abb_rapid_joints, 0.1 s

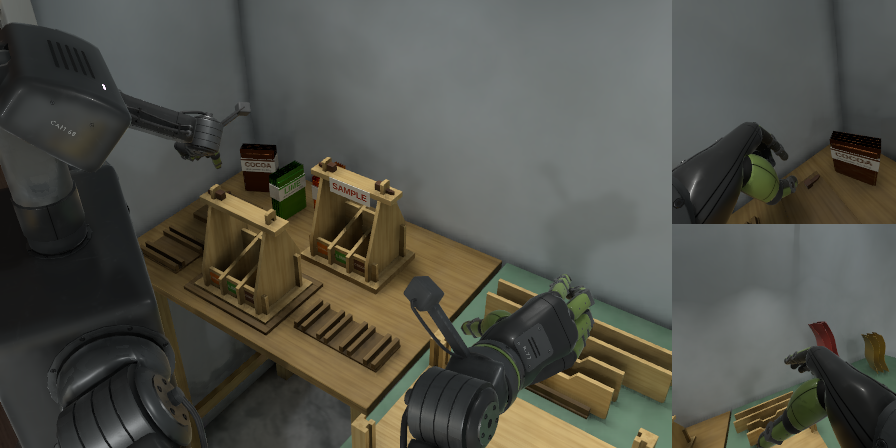R joints 25 58 0 129 -114 53 -117, 474 -208 446, 36 76 -55, 92 -18 35, 96, tips 15 -12 123, 21 106 124, 4 106 125, -13 107 122, -28 104 102. L joints 54 94 -87 92 32 -68 140, 320 725 157, 26 30 -92, 30 -93 -22, 14, tips 15 -27 124, 15 -67 126, 6 -44 74, -10 -40 66, -21 -39 59. Torso joints 470. Base. Camera 79 -703 1027, 28 75 -60, 93 -37 -4
T_ROB_R: MoveAbsJ [24.6,57.9,0.3,128.8,-113.6,53.4,-116.7], vmax, fine, tool0;
T_ROB_R: g_MoveTo 96.0;
T_ROB_R: Set_thumb [14.9,-12.0,123.1];
T_ROB_R: Set_index [21.1,105.6,124.2];
T_ROB_R: Set_middle [3.9,106.2,125.3];
T_ROB_R: Set_ring [-12.5,106.7,121.6];
T_ROB_R: Set_little [-28.1,104.4,102.2];
T_ROB_L: MoveAbsJ [54.1,93.6,-87.3,91.9,31.7,-67.8,140.2], vmax, fine, tool0;
T_ROB_L: g_MoveTo 14.0;
T_ROB_L: Set_thumb [14.8,-26.5,124.4];
T_ROB_L: Set_index [15.3,-67.2,125.8];
T_ROB_L: Set_middle [6.1,-43.9,74.0];
T_ROB_L: Set_ring [-9.8,-40.2,65.7];
T_ROB_L: Set_little [-21.5,-39.2,59.4];
Set_torso [469.8];
Set_base [0.0,0.0,0.0];

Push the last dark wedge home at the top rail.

T_ROB_L: MoveAbsJ [53.3,88.4,-87.4,80.6,40.3,-64.7,139.7], vmax, fine, tool0;
T_ROB_L: g_MoveTo 14.1;
T_ROB_L: Set_thumb [15.0,-26.5,124.4];
T_ROB_L: Set_index [15.1,-67.5,125.8];
T_ROB_L: Set_middle [5.7,-43.8,73.6];
T_ROB_L: Set_ring [-9.8,-40.2,65.6];
T_ROB_L: Set_little [-21.0,-39.0,59.4];
